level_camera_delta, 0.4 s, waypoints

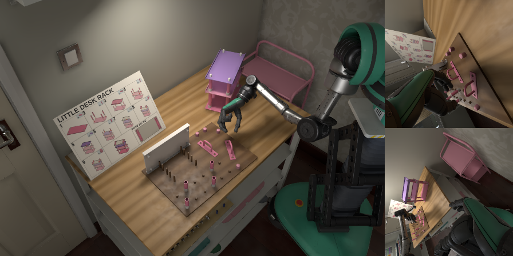R 773 898 1158, -86 13 -50, -26 72 64, 96, tips 15 -12 123, 21 106 124, 4 106 125, -13 107 122, -28 104 102. L 154 1045 947, -2 55 -84, 94 -27 -21, 29, tips 15 -24 124, 24 -69 125, 7 -69 125, -10 -40 66, -21 -39 60. Base. Camera 1152, -1 74 68, 100 1 0

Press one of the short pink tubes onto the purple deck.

R500500500t500500500 L467507443519452513499t500500500i500500500m500500500r500500500l500500500 B500500500
